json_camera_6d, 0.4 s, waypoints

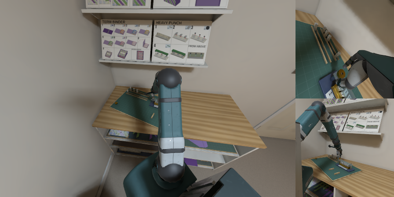R 48 -15 975, 0 69 72, -4 -72 69, 24, tips 15 20 124, 15 74 125, 6 44 74. Base. Head -30 43. Camera 770, 0 -73 -69
{"arm": {"position": [0.048, -0.015, 0.975], "rotation": [-0.999, 0.029, -0.032, -0.043, -0.719, 0.694], "gripper": 0.024, "thumb": [0.015, 0.020, 0.124], "index": [0.015, 0.074, 0.125], "middle": [0.006, 0.044, 0.074]}, "base": [0.000, 0.000, 0.000], "head": [-0.518, 0.759]}

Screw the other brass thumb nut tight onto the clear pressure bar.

{"arm": {"position": [-0.037, -0.021, 0.967], "rotation": [-0.984, 0.124, -0.131, -0.153, -0.957, 0.245], "gripper": 0.025, "thumb": [0.015, 0.019, 0.124], "index": [0.015, 0.074, 0.125], "middle": [0.007, 0.044, 0.074]}, "base": [0.000, 0.000, 0.000], "head": [-0.514, 0.761]}
